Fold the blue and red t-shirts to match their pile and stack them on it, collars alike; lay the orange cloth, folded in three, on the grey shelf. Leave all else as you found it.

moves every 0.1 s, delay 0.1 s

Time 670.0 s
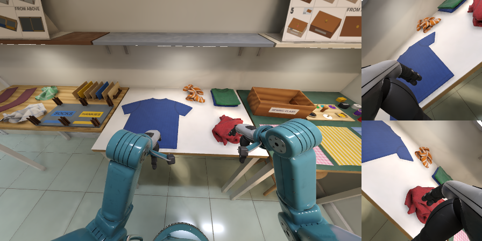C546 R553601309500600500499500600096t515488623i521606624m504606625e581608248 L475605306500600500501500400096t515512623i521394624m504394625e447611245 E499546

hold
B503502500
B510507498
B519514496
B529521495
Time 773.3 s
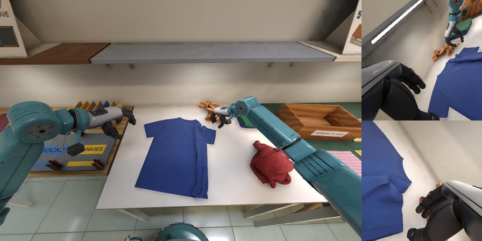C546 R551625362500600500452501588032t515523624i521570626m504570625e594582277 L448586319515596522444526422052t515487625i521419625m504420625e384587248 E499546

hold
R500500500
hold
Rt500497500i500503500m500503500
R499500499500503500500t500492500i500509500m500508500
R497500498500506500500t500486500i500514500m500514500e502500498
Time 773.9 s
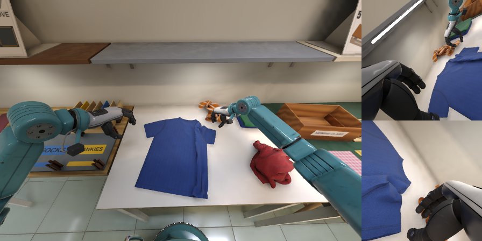C546 R551625362500600500452500587034t515522624i521571626m504572625e594582277 L448586319515596522444526422052t515487625i521419625m504420625e384587248 E499546

R496501497500509500500t500483500i500517500m500517500
R496500496500511500500
R495501495500512500500
R495500495500513500500
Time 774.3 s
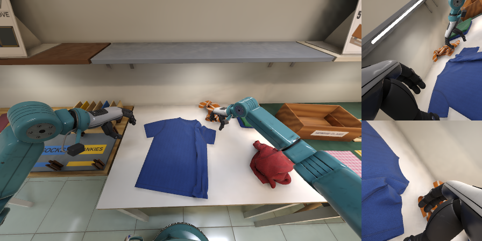C546 R550626361500600500464500593068t515505624i521589626m504589625e594583275 L448586319515596522444526422052t515487625i521419625m504420625e384587248 E499546

R495501495500513500500
R495501495500513499500
R495501495500512499500
R494502495500512500500
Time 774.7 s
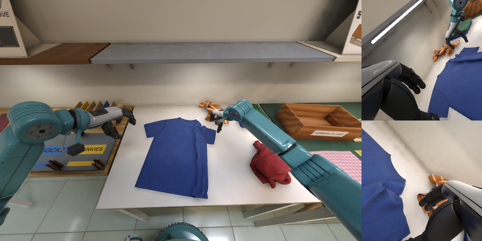C546 R547626359500600500483500599071t515504624i521590626m504590625e592586274 L448586319515596522444526422052t515487625i521419625m504420625e384587248 E499546

R494502495500513500500
R495501494500513500500
R495502494500512500500
R495503494500512500500
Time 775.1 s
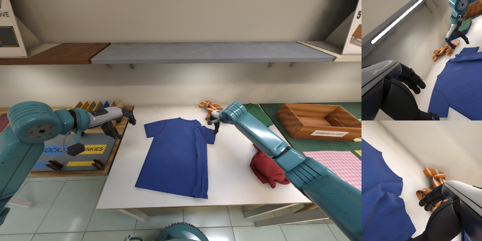C546 R545626356500600500502500600071t515504624i521590626m504590625e588589274 L448586319515596522444526422052t515487625i521419625m504420625e384587248 E499546

R494503494500512500500
R494503493500512499500
R494504493500512499500
R494506493500512500500
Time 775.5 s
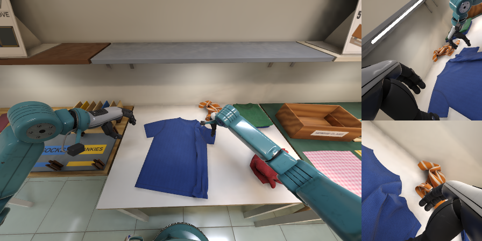C546 R543628353500600500520500598071t515504624i521590626m504590625e584592273 L448586319515596522444526422052t515487625i521419625m504420625e384587248 E499546

R495507493499512500500
R496508494499510500500
R497509496500506500500
R498511498500503500500
